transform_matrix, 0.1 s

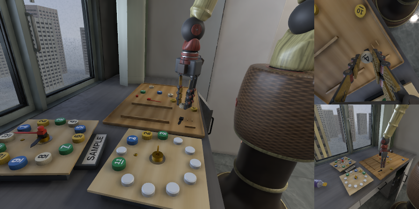R 422 216 89, 0 -1 -100, -93 36 0, 31. Base. Camera 300 835 334, 34 -86 -39, -92 -38 5
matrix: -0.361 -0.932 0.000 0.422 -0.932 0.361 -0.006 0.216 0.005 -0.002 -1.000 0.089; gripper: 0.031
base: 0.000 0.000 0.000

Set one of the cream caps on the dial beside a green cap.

matrix: -0.590 -0.807 -0.002 0.416 -0.807 0.590 -0.007 0.249 0.007 -0.002 -1.000 0.091; gripper: 0.028
